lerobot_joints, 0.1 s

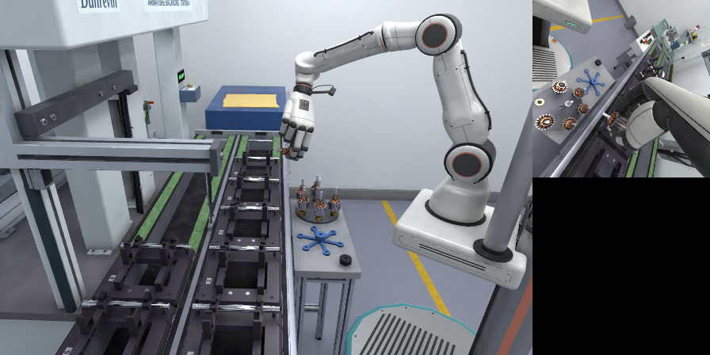R joints -1 19 93 -120 -94 63, 584 119 1039, 30 7 -95, -64 76 -14, 38, tips 22 38 176, 33 97 178, 9 97 178, -14 59 80, -31 59 73. Torso joints 523. Base. Camera -21 1088 1494, 54 -72 -44, -80 -60 1
{"j1.pos": -1.3, "j2.pos": 19.1, "j3.pos": 93.4, "j4.pos": -120.1, "j5.pos": -93.7, "j6.pos": 63.5, "grip.pos": 28, "thumb_x.pos": 21.7, "thumb_y.pos": 37.6, "thumb_z.pos": 176.0, "index_x.pos": 33.5, "index_y.pos": 96.9, "index_z.pos": 177.7, "middle_x.pos": 8.6, "middle_y.pos": 97.1, "middle_z.pos": 178.2, "ring_x.pos": -14.1, "ring_y.pos": 59.3, "ring_z.pos": 80.1, "little_x.pos": -31.1, "little_y.pos": 59.4, "little_z.pos": 72.7, "t1.pos": 523.3, "forward.pos": 0.0, "left.pos": 0.0, "turn_left.pos": 0.0}

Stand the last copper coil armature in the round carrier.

{"j1.pos": 6.3, "j2.pos": 14.3, "j3.pos": 103.5, "j4.pos": -118.7, "j5.pos": -91.1, "j6.pos": 45.2, "grip.pos": 17, "thumb_x.pos": 24.7, "thumb_y.pos": 69.6, "thumb_z.pos": 166.5, "index_x.pos": 31.6, "index_y.pos": 80.4, "index_z.pos": 173.4, "middle_x.pos": 8.0, "middle_y.pos": 78.9, "middle_z.pos": 171.7, "ring_x.pos": -14.8, "ring_y.pos": 60.2, "ring_z.pos": 79.2, "little_x.pos": -30.5, "little_y.pos": 59.2, "little_z.pos": 72.7, "t1.pos": 523.3, "forward.pos": 0.0, "left.pos": 0.0, "turn_left.pos": 0.0}
